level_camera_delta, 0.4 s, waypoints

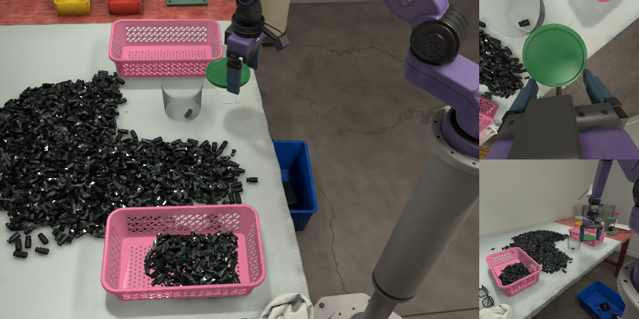R 55 775 952, 0 100 0, 44 0 90, 92. Camera 901, 4 75 67, 100 -6 0

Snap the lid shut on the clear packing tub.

R411496494500500500496
